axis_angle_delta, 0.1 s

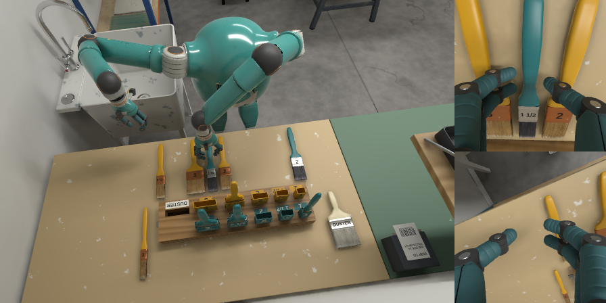R 286 -421 181, 1 0 -100, 33 94 0, 34, tips 0 -26 145, 12 25 146, -12 25 146. L 382 -151 37, 5 0 -100, 1 100 0, 34, tips 0 26 145, 12 -26 147, -12 -25 147. Base. Camera 906 -91 1010, -48 2 -88, 12 99 -5

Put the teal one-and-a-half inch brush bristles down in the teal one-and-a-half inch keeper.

right position: 0.0 0.0 0.0; rotation: 0.06 0.97 -0.22 0.1; thumb: 0.0 0.1 0.0; index: 0.0 0.0 0.0; middle: 0.0 -0.1 0.0
left position: 0.0 0.0 -1.7; rotation: -0.96 0.25 0.11 0.1; gripper: 2.9; thumb: 0.0 -0.3 -0.1; index: 0.0 0.3 -0.1; middle: 0.0 0.3 -0.1
base: 0.0 0.0 0.0
